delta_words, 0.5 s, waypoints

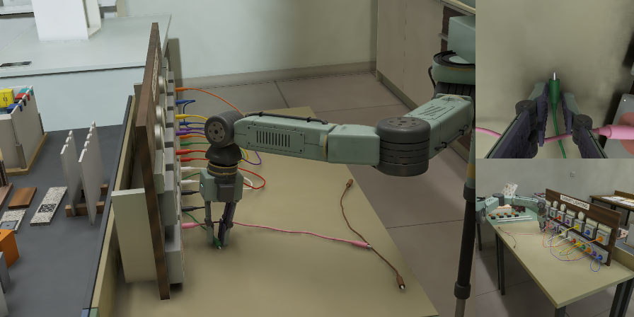R -94 702 1167, -16 98 -8, -95 -17 -27, 17. Base. Camera 723, -3 41 91, 100 7 0

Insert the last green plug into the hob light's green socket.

R left 1 down 2 tipaway 0 close 17 B500500500
